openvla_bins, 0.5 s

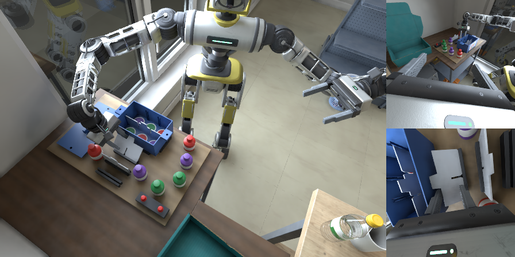R -278 49 863, 33 49 81, -50 81 -29, 42. L 372 -69 678, -94 31 12, -16 -74 66, 110. Base. Camera 837, 5 -53 -85

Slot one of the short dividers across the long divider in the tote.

128 130 120 122 122 130 97 128 128 128 128 128 128 255 128 128 128
